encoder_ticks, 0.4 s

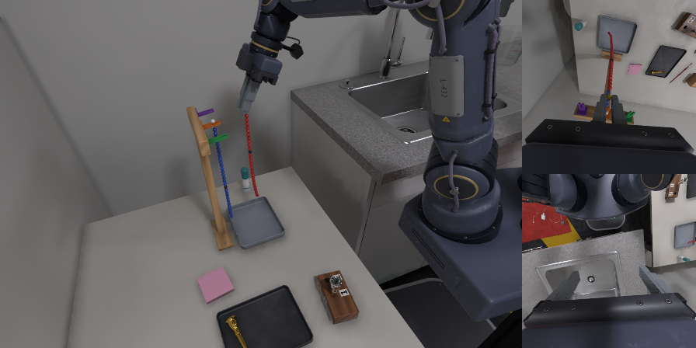R joints -73 23 -27 69 -4 105 46, 308 26 538, 0 0 -100, 0 100 0, 110. L joints 45 2 16 87 -44 73 81, 333 568 405, -6 44 -90, -98 -21 -4, 8. Torso joints 531. Camera -294 658 717, 76 -14 -64, -23 -97 -7
1216,2304,1740,2832,2005,3248,2570,110,2555,2075,2227,3041,1546,2877,2971,8,531

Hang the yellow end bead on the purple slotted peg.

1217,2305,1740,2832,2005,3248,2570,110,2562,2179,2275,2941,1425,2884,2961,6,531
